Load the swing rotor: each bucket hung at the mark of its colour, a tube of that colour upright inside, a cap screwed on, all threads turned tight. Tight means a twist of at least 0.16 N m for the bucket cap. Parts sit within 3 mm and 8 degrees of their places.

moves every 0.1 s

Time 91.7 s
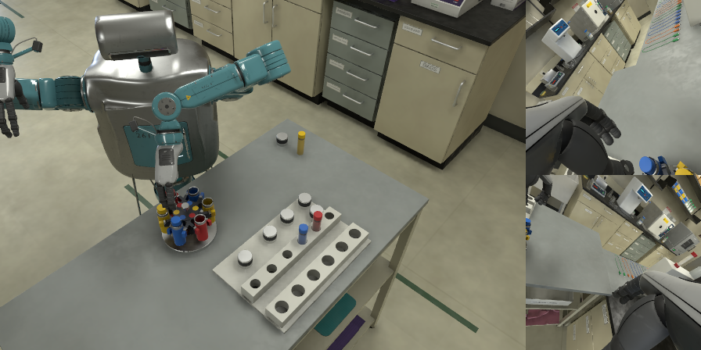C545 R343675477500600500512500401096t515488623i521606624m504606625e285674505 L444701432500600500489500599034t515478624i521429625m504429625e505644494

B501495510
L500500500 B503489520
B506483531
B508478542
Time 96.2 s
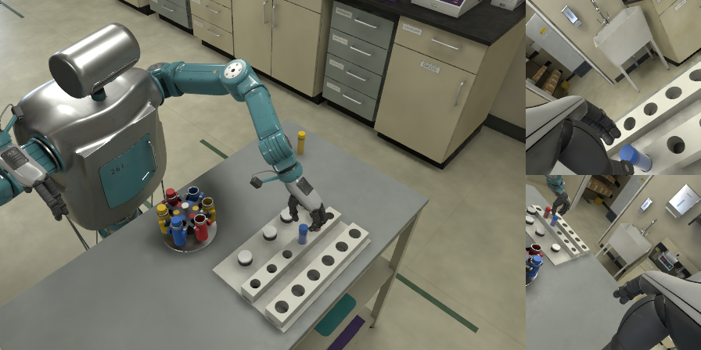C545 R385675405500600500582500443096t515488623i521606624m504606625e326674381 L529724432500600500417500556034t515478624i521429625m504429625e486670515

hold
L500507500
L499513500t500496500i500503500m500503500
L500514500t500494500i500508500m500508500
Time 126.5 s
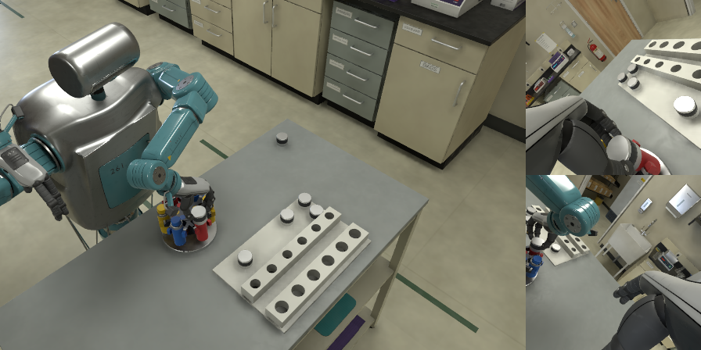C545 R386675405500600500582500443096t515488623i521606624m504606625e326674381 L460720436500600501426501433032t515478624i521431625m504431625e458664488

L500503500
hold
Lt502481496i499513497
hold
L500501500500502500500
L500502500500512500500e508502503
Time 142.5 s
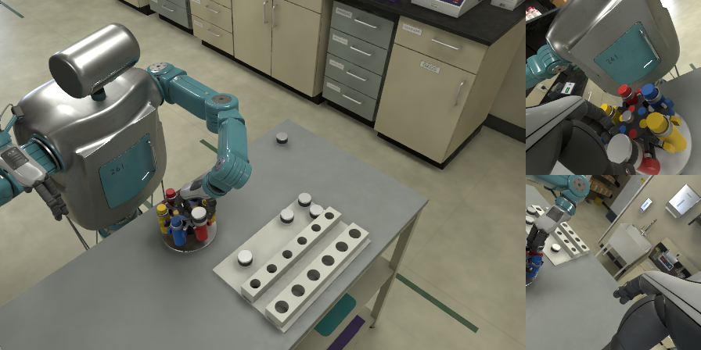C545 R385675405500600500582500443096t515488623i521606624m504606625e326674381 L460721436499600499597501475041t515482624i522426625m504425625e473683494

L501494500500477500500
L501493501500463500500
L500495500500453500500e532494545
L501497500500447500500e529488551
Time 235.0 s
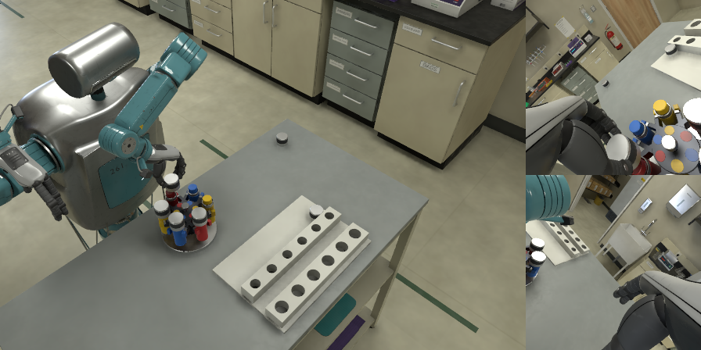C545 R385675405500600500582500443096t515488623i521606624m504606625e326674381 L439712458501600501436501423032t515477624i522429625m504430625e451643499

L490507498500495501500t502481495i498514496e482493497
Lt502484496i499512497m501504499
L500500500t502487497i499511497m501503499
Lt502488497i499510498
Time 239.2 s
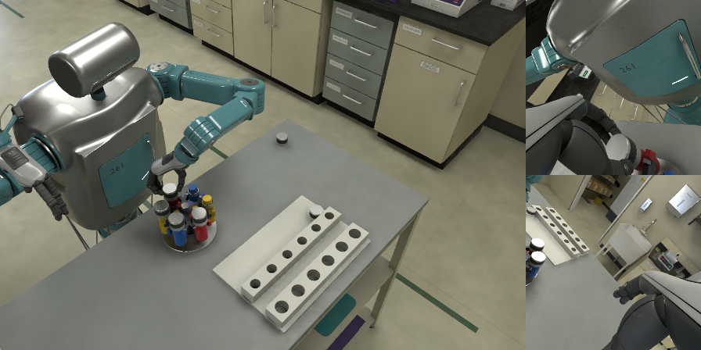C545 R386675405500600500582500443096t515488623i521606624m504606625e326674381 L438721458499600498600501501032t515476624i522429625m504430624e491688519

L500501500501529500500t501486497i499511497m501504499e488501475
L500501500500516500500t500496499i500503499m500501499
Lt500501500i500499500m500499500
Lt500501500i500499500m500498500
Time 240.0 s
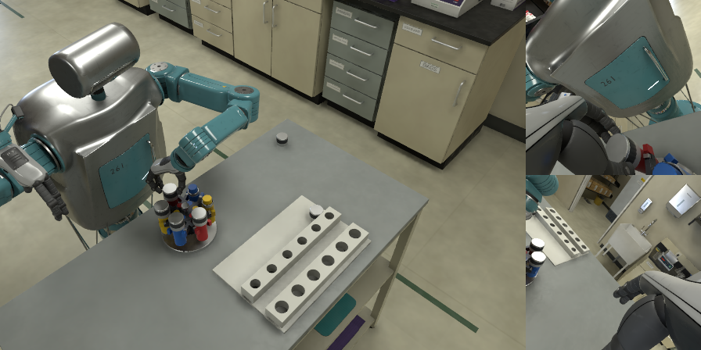C545 R385675405500600500582500443096t515488623i521606624m504606625e326674381 L438721458498600499597501474039t516480624i522425625m504427624e487688512

hold
Lm500499500
Lm500499501
L500499500500498500500
L500496500500488500500i499500500
L500494500500476500500
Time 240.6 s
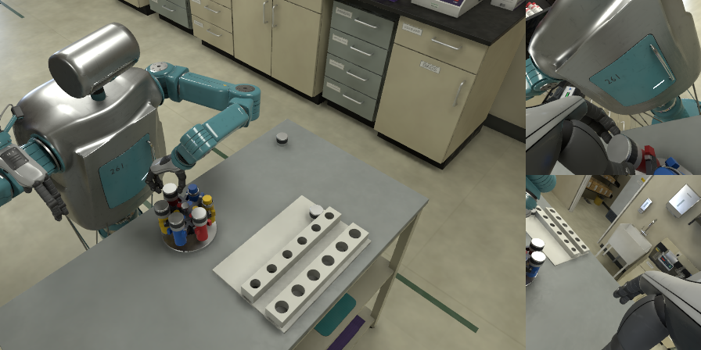C545 R385675405500600500582500443096t515488623i521606624m504606625e326674381 L438720458499600499599501486040t516481624i521425625m504425625e488688514

L500494501500463500500e514491532
L500496501500453500500e515485540
L499497500499447500500e512480542
L499498500499446500500
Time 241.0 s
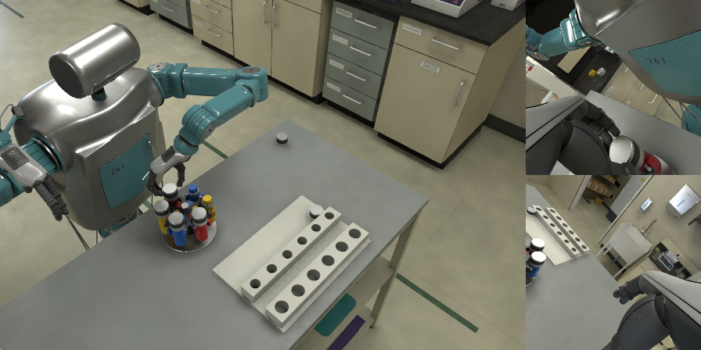C545 R386675405500600500583500444096t515488623i521606624m504606625e326674381 L438718458501600498585500553040t516481624i521425625m504425625e493682528

L499499500499450501500e500465531
L499499500499454501500
L499499500500455500500
L499500500500456500500
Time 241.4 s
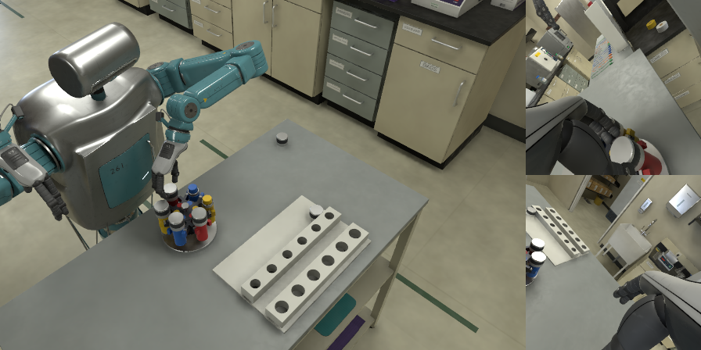C545 R385675406500600500582500443096t515488623i521606624m504606625e326674381 L437718458502600499532500595040t516481624i521425625m504425625e492666537

L500500500500455500500e488476488
L500500500499451501500e487485475
L499499499499446501500
L499498498499443500500
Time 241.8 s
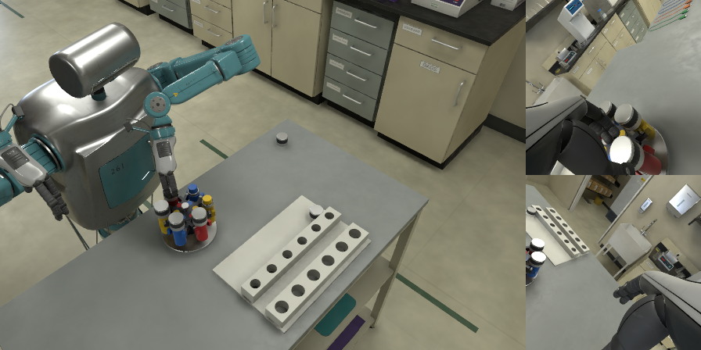C545 R386675406500600500582500443096t515488623i521606624m504606625e326674381 L437718458502600500460501592040t516481624i521425625m504425625e485657528

L500499499500442499500
L500500500500441500500e458478455
L500500500500441500500
L500500500501442500500
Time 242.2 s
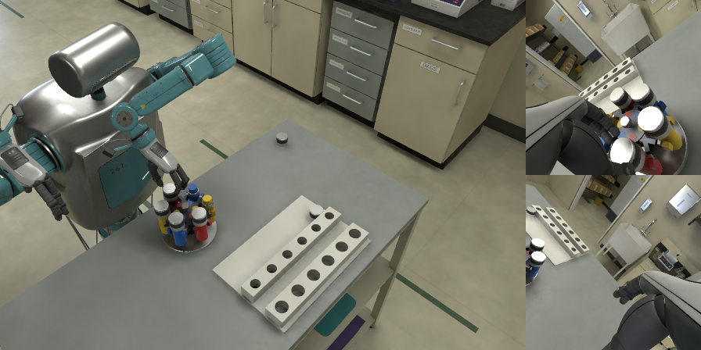C545 R385675405500600500582500443096t515488623i521606624m504606625e326674381 L437718458501600501404501530040t516481624i521425625m504425625e469648509

L500500500501442500500
L500501500501445500500e473501475
L500503500501451499500t500499500i500501500m500502500
L500505501500463499500t500496500i500505500m500505500
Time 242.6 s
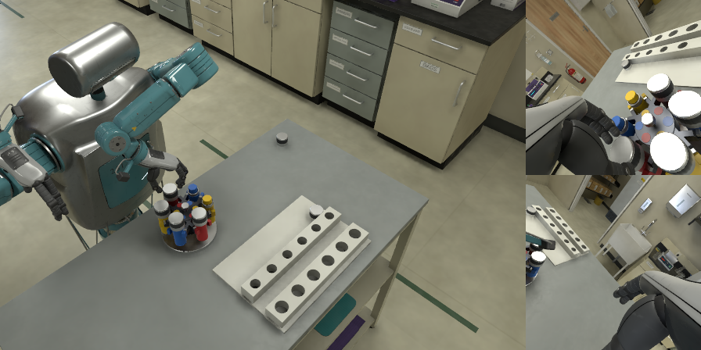C545 R385675405500600500582500443096t515488623i521606624m504606625e326674381 L438718458500600502411501455039t516480624i521426625m504427625e458649498

L500507501500475500500m500505500
L500505500500487500500t499500500i500505500m500504500
Lt500493499i500504499m500502499
L500501500500509500500t502481496i500510497m500505498
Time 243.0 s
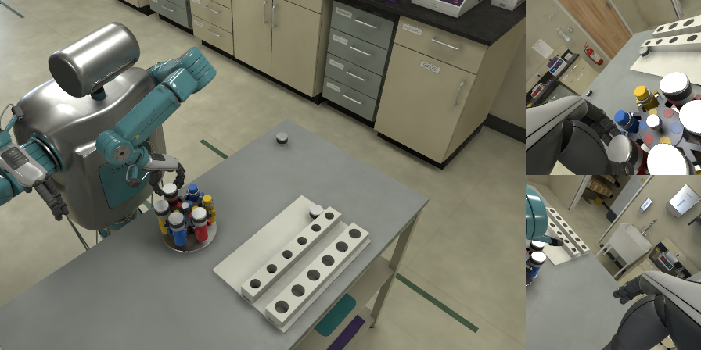C545 R386675405500600500582500443096t515488623i521606624m504606625e326674381 L438720458500600502419502442034t515479624i521429625m504430625e457651496

L500501500500521500500t503471492i500517495m501508497
L500500500500535500500
L500500500500545501500t502472491i499518495m501509497
L501501500500551501500
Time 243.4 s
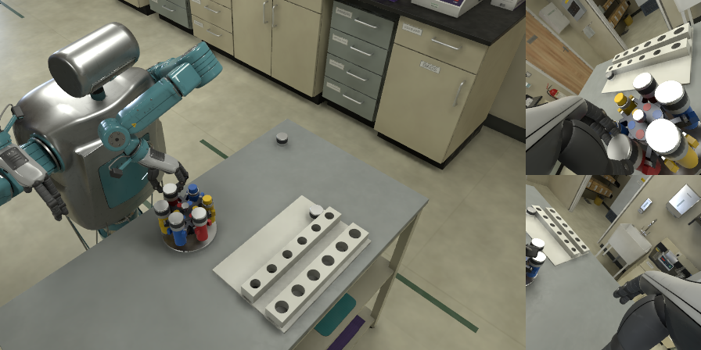C545 R385675405500600500582500443096t515488623i521606624m504606625e326674381 L437720458501600502400501493032t516477624i522430625m504430625e461649500

L501501500500554500500t502474492e526497527
L500500500500556500500t502475493i499517496
L500500500500556500500t502476493i499516496m500508498
L500501500500555500500t502477494i499515496e540516541
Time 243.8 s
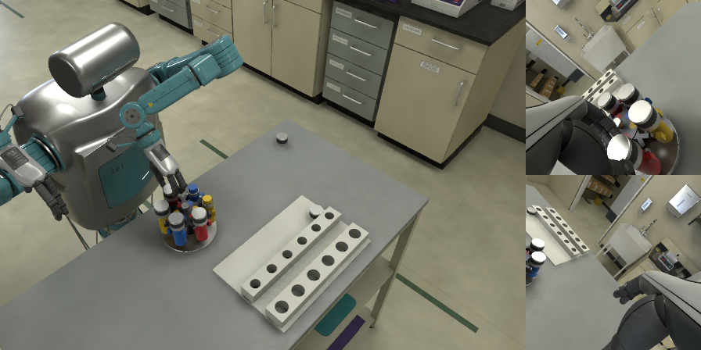C545 R386675406500600500583500444096t515488623i521606624m504606625e326674381 L438720458502600501427501568032t516477624i521429625m504430625e474650513

L500501501500555500500t502479494i499514496m500507498
L500501500500555500500t502480495i499513497e535526545
L501501500500554500500t501482495i499512497
L501501500500551500500m501506498
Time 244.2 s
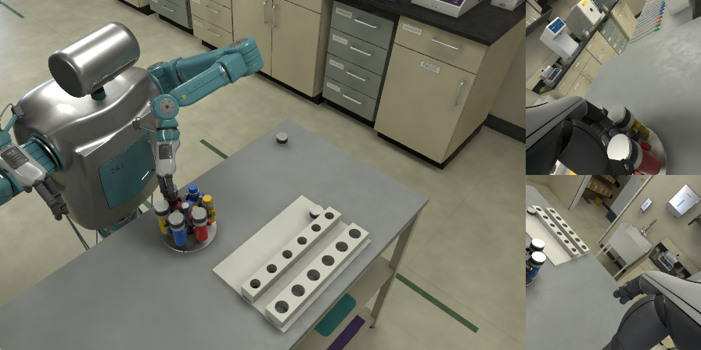C545 R385675406500600500582500443096t515488623i521606624m504606625e326674381 L438720458503600499498501600032t516477624i521429625m504430625e488661531

L501501500500547501500t501481495i500513497
L500501500500545501500t501480495i500514497m501507498
L500501499500545500500t501478494i500515496m500507498e509532498
L500501499500545499500
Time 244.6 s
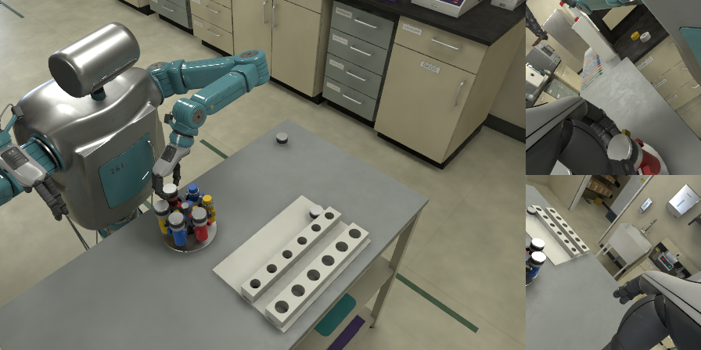C545 R385675406500600500582500443096t515488623i521606624m504606625e326674381 L438720458501600498560501580032t516477624i521429625m504431625e494673537

L500501500501548500500
L500501500501553500500
L500501500500554500500
L500501500500552499500e486514458
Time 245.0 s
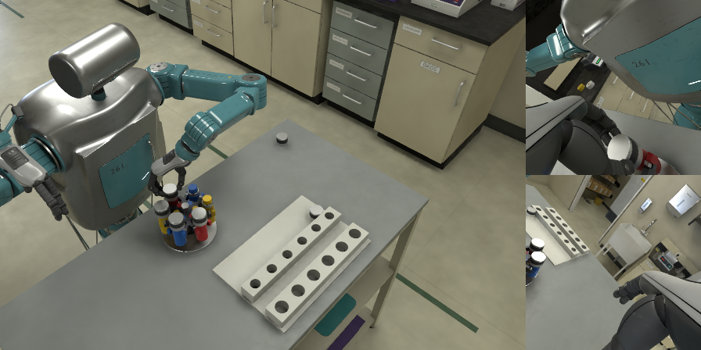C545 R386675405500600500582500443096t515488623i521606624m504606625e326674381 L438720458499600497598502518032t516477624i521429625m504431625e493686525

L499501500500544499500
L499501500501535499500t500481495i499513497m501506498
L500501500501522499500t500491498i500506499m500503499
Lt500501500i500499500m500499500
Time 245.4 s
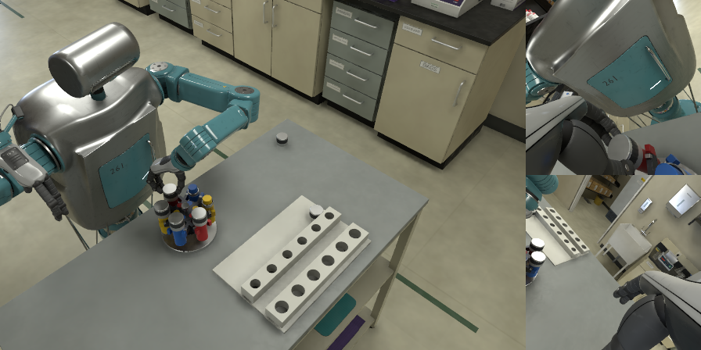C545 R385675405500600500582500443096t515488623i521606624m504606625e326674381 L437720458498600498597502475033t516478624i521429625m504431625e487688512

L500500500500502499500i500499500
Lt500501500i500498500m500498500
Lt500501500i500498500m500498500
Lt500502500i500498500m500497500
Lm500498500
Lm500498500
Lt499500500
hold
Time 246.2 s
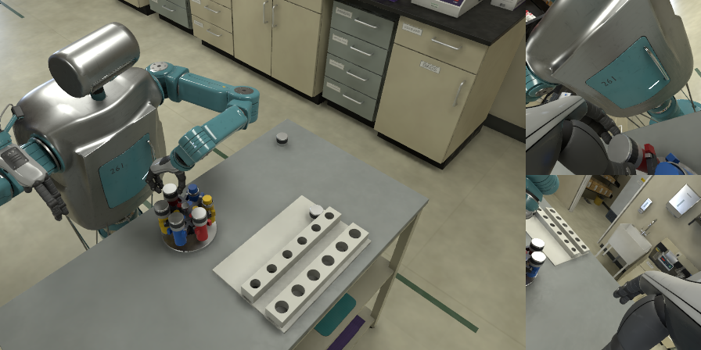C545 R385675405500600500582500443096t515488623i521606624m504606625e326674381 L438720458499600498597501475041t516481624i521425625m504426625e487688512

hold
L500497500500490500500e505495509
L500494500500477500500
L501494501500463500500
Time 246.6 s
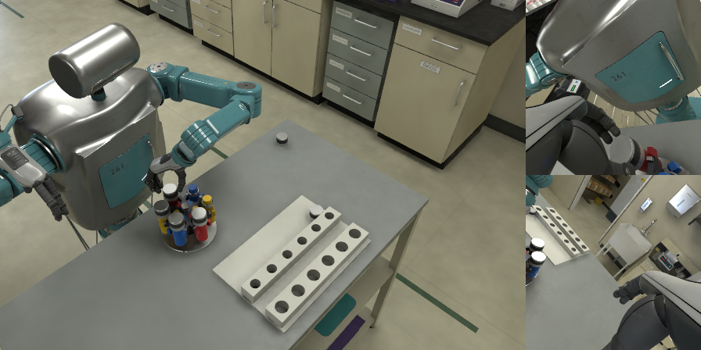C545 R386675405500600500583500443096t515488623i521606624m504606625e326674381 L438719457499600498600501497041t516481624i521425625m504426625e489686515

L500496501500453500500e515487540
L500498501500447500500e512478543
L500499500500445500500
L500499500499448501500e500465532
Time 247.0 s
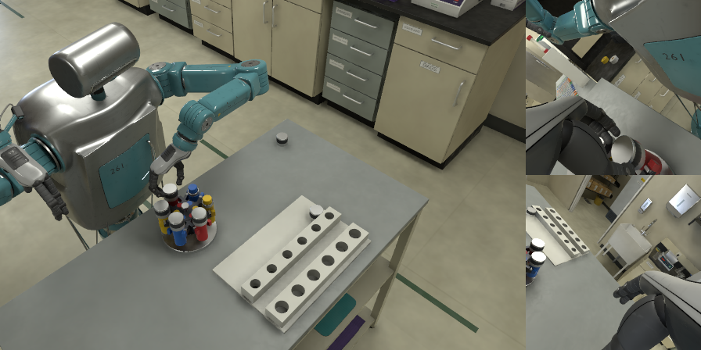C545 R386675406500600500582500443096t515488623i521606624m504606625e326674381 L438718458502600499574499568040t516481624i521425625m504426625e494678532

L499499500499452501500
L499499501499455501500
L499500500499456500500e486464500
L500500500500456500500e487475488
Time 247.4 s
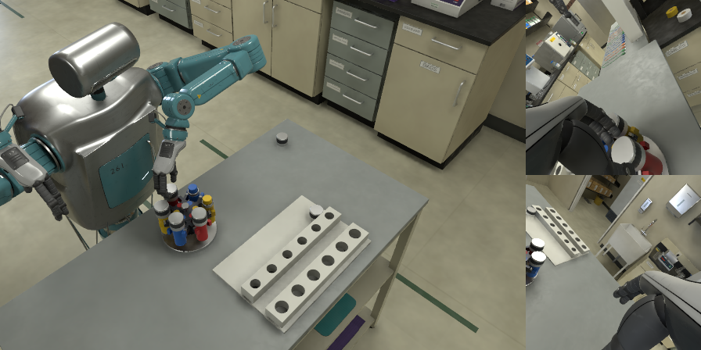C545 R386675406500600500582500443096t515488623i521606624m504606625e326674381 L438718458503600499516500599040t515481624i521425625m504426625e490662537

L500500500500451500500e487486473
L499499499499445501500
L499499499499442500500
L500500499500442500500e461471455
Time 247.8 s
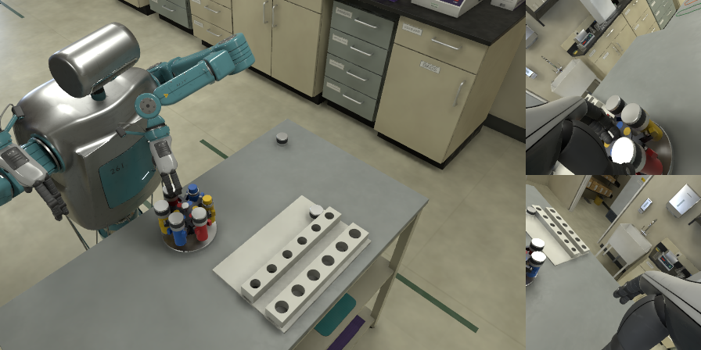C545 R386675405500600500582500443096t515488623i521606624m504606625e326674381 L437718458502600500441501581040t516481624i521425625m504426625e482654523

L500500500500442500500
L500500500500442499500
L499500500501442499500e461492463
L499500500501442500500
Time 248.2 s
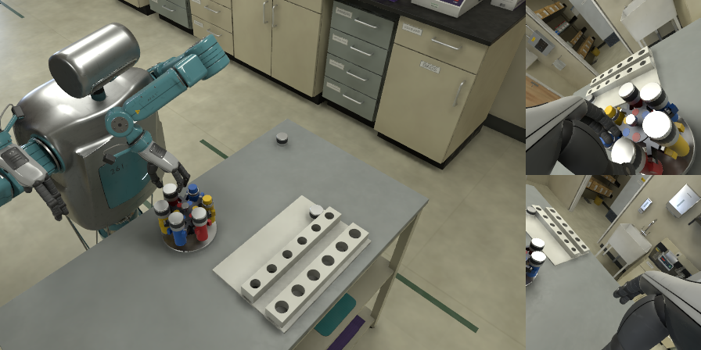C545 R385675405500600500582500443096t515488623i521606624m504606625e326674381 L438718458501600502400501509041t516481624i521425625m504426625e465647506

L499501501501445500500
L500503501500450500500t500499500i500502500m500502500
L500506500500462500500t500495500i500505500m500505500
L500507499500475500500i500505500
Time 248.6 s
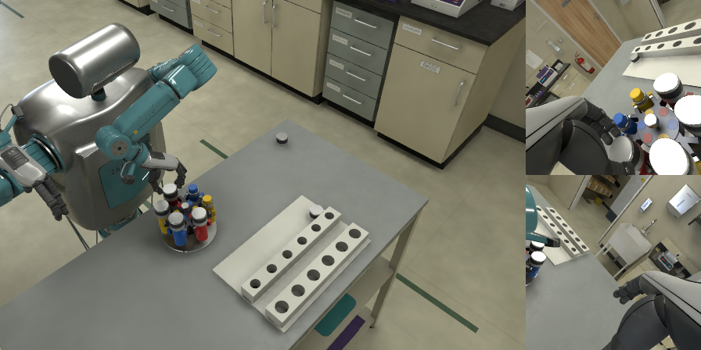C545 R386675405500600500582500443096t515488623i521606624m504606625e326674381 L438719458500600502415501447035t515479624i521428626m504429625e457649497

L500505500500488500500i499500500m500504500
Lt500493499i499505499m501502499
L500501500500509500500t501484496i499512497m501504498
L500501500500521500500t502481495i500514497m500505498
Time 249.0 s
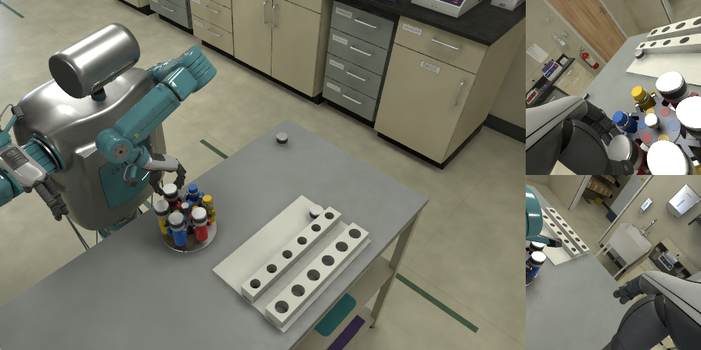C545 R385675405500600500582500443096t515488623i521606624m504606625e326674381 L437720458500600502414501449032t515477624i521429625m504430625e457650496

L500501500500534500500t502480495i500514496m500506498
L500501500500545500500t502480495i500515496e513492516
L500501500500552500500t502477494i499517496m500507498
L500500500500555500500t502474492i499519495m500508498
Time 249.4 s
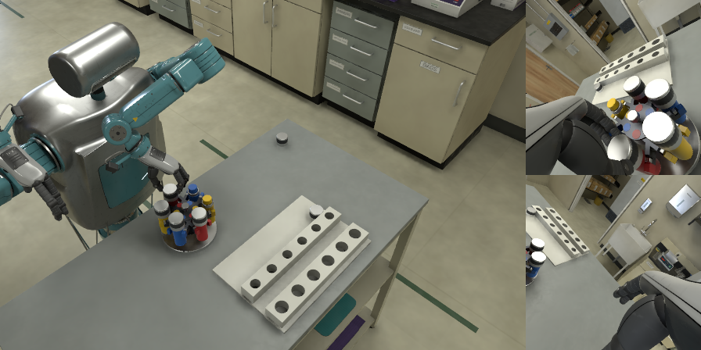C545 R385675406500600500582500443096t515488623i521606624m504606625e326674381 L437720458501600502401501514031t516477624i521429625m504431624e462648503

L500500500500555500500
L501501500500555500500t502475493e536509536
L500501500500556500500t502476493i500517495m501507498
L500501500500556500500t502478494i500516496m501506498
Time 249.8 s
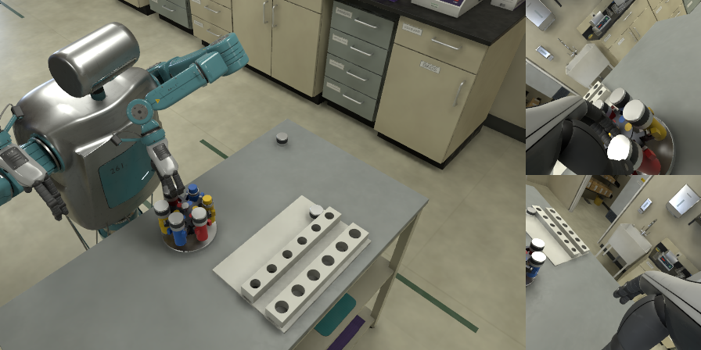C545 R385675406500600500583500443096t515488623i521606624m504606625e326674381 L437720458502600500443501582031t515477624i521430625m504431625e477651518

L501501500500554500500t502479494i500515496m501505498e535528544
L501501500501553500500t502481495i499513497m500505499
L500501500501551500500t502482496m500504499
L501501499500547501500
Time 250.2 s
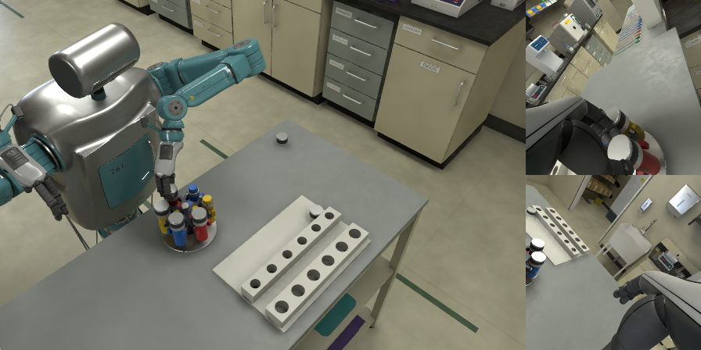C545 R386675405500600500583500443096t515488623i521606624m504606625e326674381 L438720458503600499516500599032t515477624i521429625m504431625e490663534

L501501499500545501500
L500501499500545500500t501483496i500512497e510537497
L500501499500545500500e508548485
L500501500501548500500
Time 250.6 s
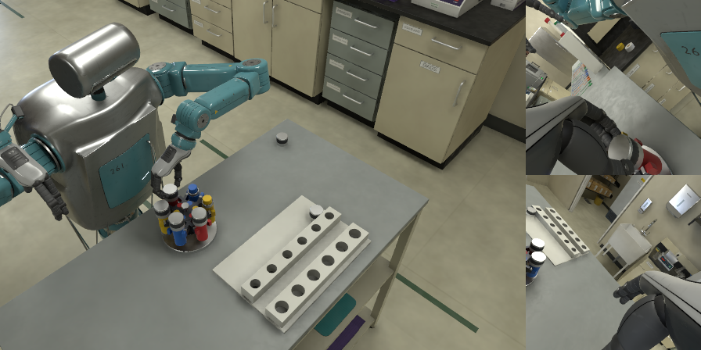C545 R386675406500600500582500443096t515488623i521606624m504606625e326674381 L438720458501600497573501569032t516477624i522429625m504431625e494679535

L500501500501553500500
L499501500501554500500i499513497
L499501500502551500500t501482496
L499501500502544500500e484502463
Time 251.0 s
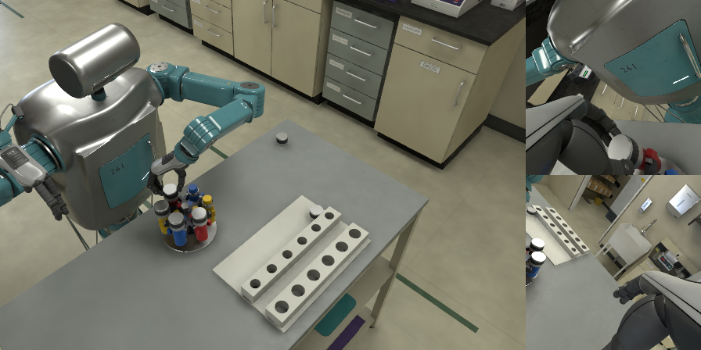C545 R386675406500600500582500443096t515488623i521606624m504606625e326674381 L438720457499600497600501501032t516477624i521429625m504431625e491689520

L499501500501535500500t501484496i499512497
L499501500501522500500t500493499i500505499m500502500
Lt499500500i500499500m500499500
L500501500501503499500t499501500
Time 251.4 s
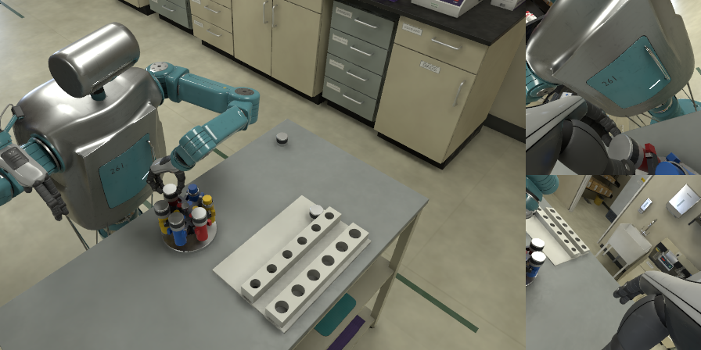C545 R386675405500600500582500443096t515488623i521606624m504606625e326674381 L438720457498600497597501475034t517478625i521428625m504430625e487689512

Lt499501500i500499500m500498500
Lt500502500i500498500m500497500
Lt500503500i500497500m500497500
hold
Li500499500m500498500
Lt499500500i500501500
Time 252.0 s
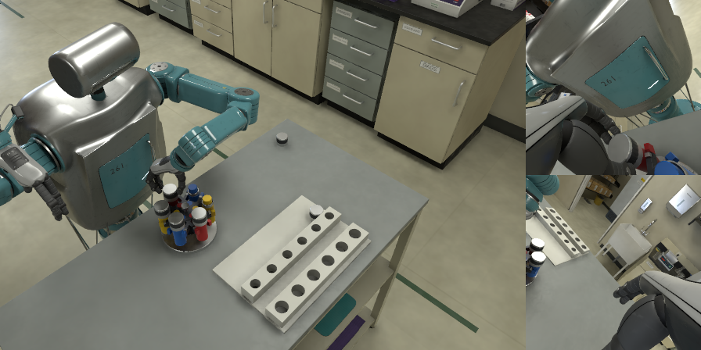C545 R385675405500600500582500443096t515488623i521606624m504606625e326674381 L438720457499600498597501474041t516482625i521425625m504426625e487689511

hold
hold
L500496500500489500500e505495509
L500493500500477500500e510492520
L500494501500463500500e514491531
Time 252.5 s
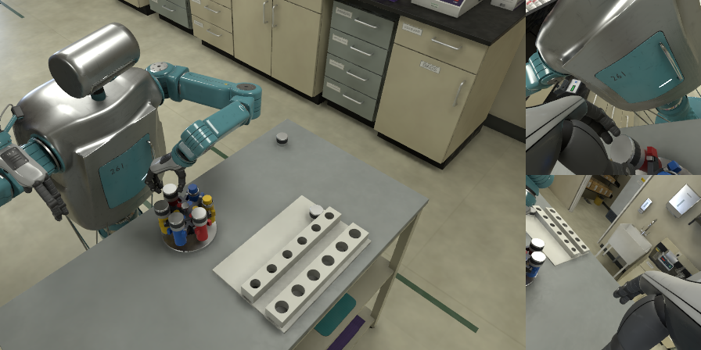C545 R386675405500600500583500443096t515488623i521606624m504606625e326674381 L438719457500600498600500497041t515481625i521425625m504426625e489687515

L500496501500453500500e515488539
L500498500500446500500e513481542
L500499500499444501500
L500499500499448501500e502465534
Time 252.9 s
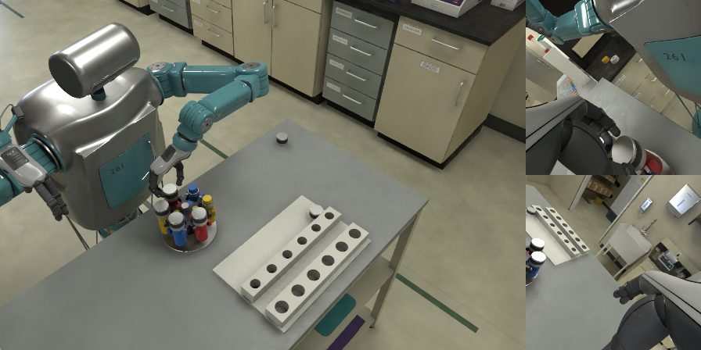C545 R386675405500600500582500443096t515488623i521606624m504606625e326674381 L438718458501600499573500568041t515481625i521425625m504426625e494680531

L500499501499453501500
L499499500499456500500
L499500500499456500500
L499500500500455501500e490479488
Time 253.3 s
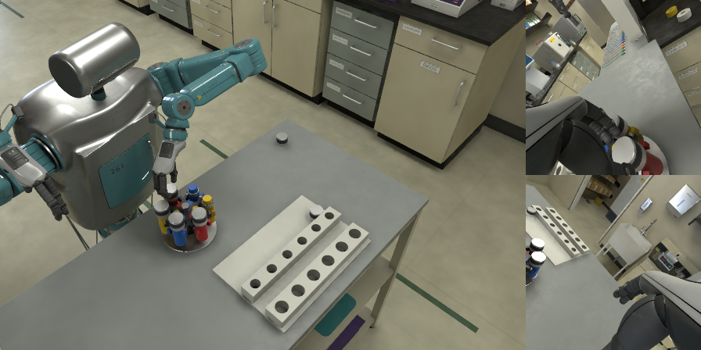C545 R386675405500600500582500443096t515488623i521606624m504606625e326674381 L438718458503600499516500599041t515481625i521425625m504426625e491664537

L500500500500452501500
L500500499500448500500
L499499499500444500500
L499499499499442500500
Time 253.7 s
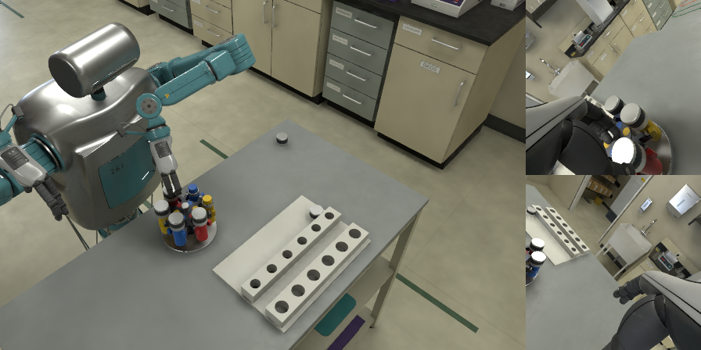C545 R385675405500600500582500443096t515488623i521606624m504606625e326674381 L437718458501600501443500582041t515481625i521425625m504426625e482654523

L500500500500442499500e459478455
L500501500501442499500
L499500500500442500500
L499500500500442500500
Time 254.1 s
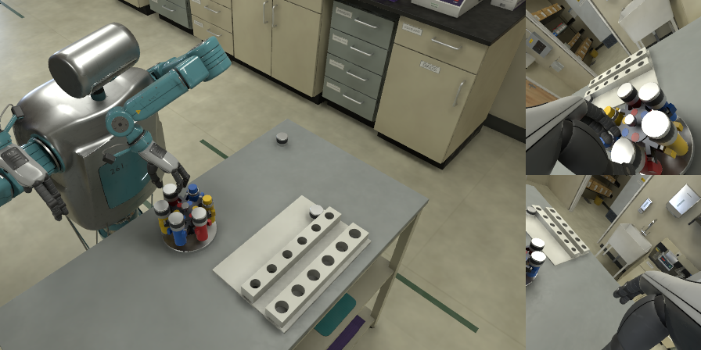C545 R385675405500600500582500443096t515488623i521606624m504606625e326674381 L437718457501600501401501511041t515481625i521425625m504426625e466648506

L500501501501445500500
L500503500501450500500t500498500i500501500m500501500
L500505500500461500500t500494500i500505500m500505500
L500507500500474500500i500505500
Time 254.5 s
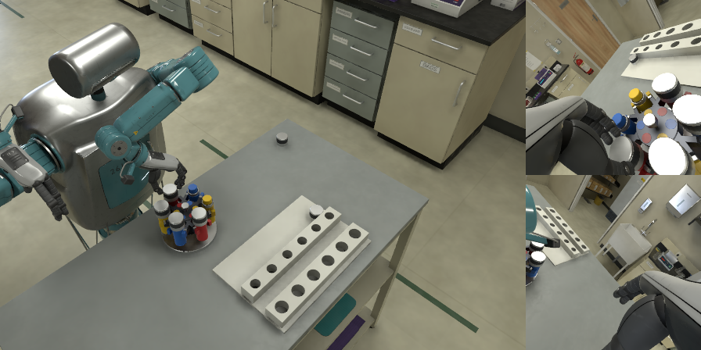C545 R385675405500600500582500443096t515488623i521606624m504606625e326674381 L437719458500600502415501448035t515479625i521428626m504428625e458651497

L500506500500486500500t500498500i500505500m500505500
Lt501492498i499504499m501501499
L499501500500507500500t502481495i499510497m501504498
L499501500500520500500t502473492i499515495m501507497
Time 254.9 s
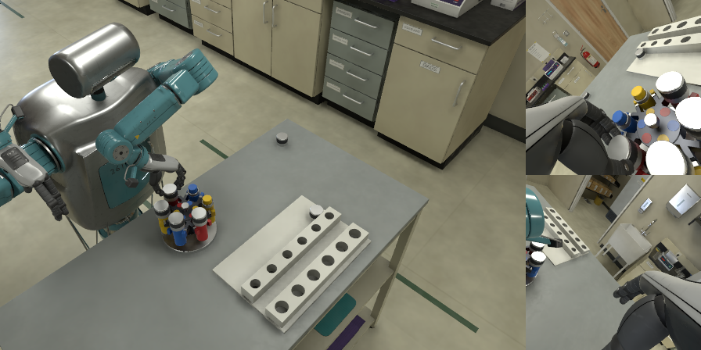C545 R385675405500600500582500443096t515488623i521606624m504606625e326674381 L437720458500600502415501447032t516476624i521429625m504429625e458652496

L500501500500534500500i499516495m500508497
L500500500500545500500t501474492i499517496m500509498
L500500501500551500500m500508498
L501501501500554500500
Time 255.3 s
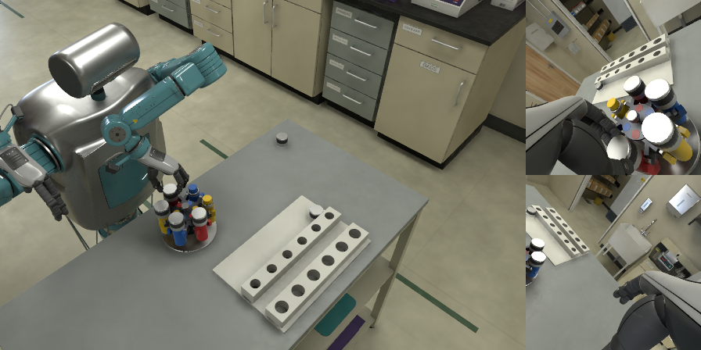C545 R385675405500600500582500443096t515488623i521606624m504606625e326674381 L437720457502600502401501511031t516476624i521430625m504430625e463650501

L501501501500555500500t501476493i500515496
L500501501500556500500t500478494i500514496m501507498e537508537
L501501500500556500500t500479494i500513496m501506498
L501500500500556500500t500480495i499512497
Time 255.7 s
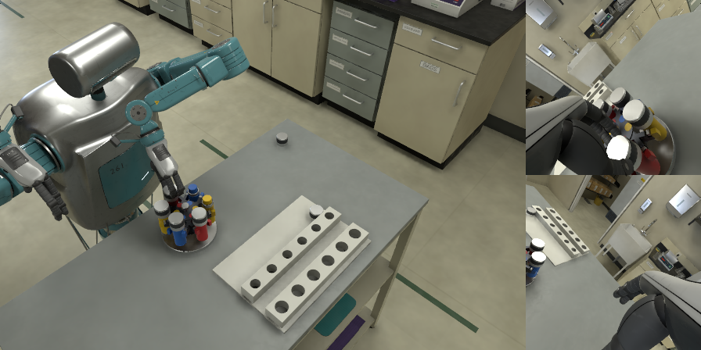C545 R385675406500600500583500443096t515488623i521606624m504606625e326674381 L437720458503600500441501581032t516476624i522430625m504429625e478654516

L501501500500555501500t500481495e535526547
L501501500500554501500
L501501500500551500500
L502501499500547500500
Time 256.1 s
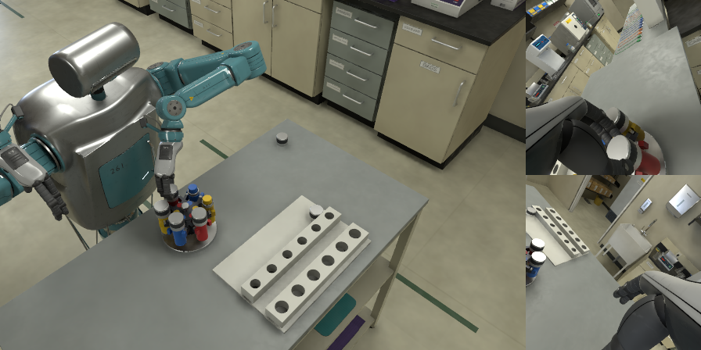C545 R386675406500600500583500443096t515488623i521606624m504606625e326674381 L437720458503600499514501599032t516476624i521430625m504429625e490665533

L502500499500545501500t500480495i500512497
L501500498500544501500
L501501498500544501500e506535489
L500501499501548501500
